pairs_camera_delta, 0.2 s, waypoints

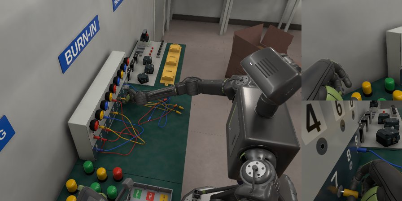R -174 -4 1492, -69 43 58, 20 -66 73, 0, tips 16 34 106, 20 55 108, 6 45 62, -10 42 56, -22 42 51. L -198 323 822, -12 25 96, 91 42 1, 10, tips 18 -30 106, 18 -65 108, 6 -44 74, -10 -40 67, -21 -39 59. Base. Camera 1030, 1 -74 -67

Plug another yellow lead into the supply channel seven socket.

R: position x=-2 y=-3 z=-8 rotation rx=+0.0 ry=-0.2 rz=+0.1 grip=-1 thumb thumb_x=+5 thumb_y=+17 thumb_z=-9 index index_x=+2 index_y=-16 index_z=-11 middle middle_x=+0 middle_y=+0 middle_z=+1 ring ring_x=+0 ring_y=+0 ring_z=+0 little little_x=+0 little_y=+0 little_z=+0 | L: position x=+0 y=+0 z=+0 grip=+1 thumb thumb_x=+0 thumb_y=+0 thumb_z=+0 index index_x=+0 index_y=+0 index_z=+0 middle middle_x=+0 middle_y=+0 middle_z=+0 ring ring_x=+0 ring_y=+0 ring_z=+0 little little_x=+0 little_y=-1 little_z=+0 | base forward=+0 left=+0 turn_left=+0.0
